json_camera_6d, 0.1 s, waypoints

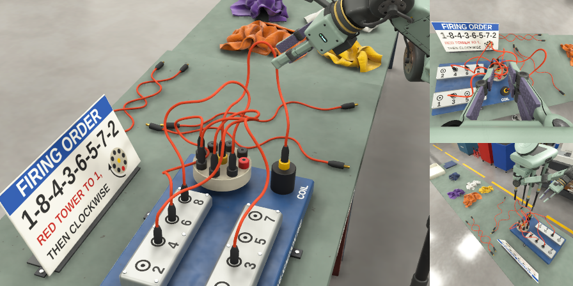R 133 -165 1119, -58 31 75, 49 -60 63, 28. Base. Camera 911, 0 -82 -57
{"arm": {"position": [0.133, -0.165, 1.119], "rotation": [-0.647, -0.736, -0.198, 0.491, -0.602, 0.630], "gripper": 0.028}, "base": [0.000, 0.000, 0.000]}

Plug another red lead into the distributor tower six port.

{"arm": {"position": [0.169, -0.209, 1.195], "rotation": [-0.764, -0.645, -0.024, 0.540, -0.659, 0.523], "gripper": 0.028}, "base": [0.000, 0.001, 0.000]}
